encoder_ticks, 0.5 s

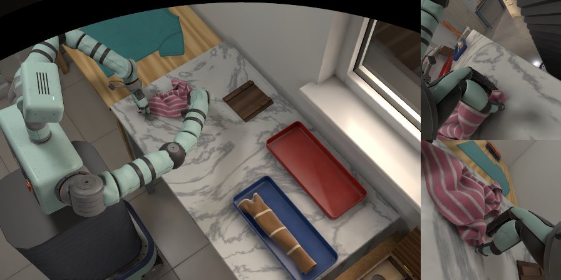R joints 82 18 -72 43 117 -54 -26, 622 42 13, 1 2 -100, 34 94 2, 26, tips 13 8 105, 17 46 106, 4 47 106. L joints 72 66 -83 109 117 -43 -34, 433 140 13, 0 -2 -100, -4 100 -2, 21, tips 12 -13 105, 18 -47 106, 4 -47 105. Torso joints 223. Base. Camera 78 -982 1694, 26 44 -86, 83 -56 -4
2986,2250,1231,2539,3382,1429,1754,26,13,8,105,17,46,106,4,47,106,2872,2804,1107,3289,3382,1556,1666,21,12,-13,105,18,-47,106,4,-47,105,223,0,0,2048

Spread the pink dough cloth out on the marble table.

2984,2249,1234,2537,3383,1431,1749,10,13,19,104,17,38,104,4,40,105,2868,2802,1109,3286,3385,1558,1661,0,12,-28,104,18,-38,104,4,-37,106,223,0,0,2048
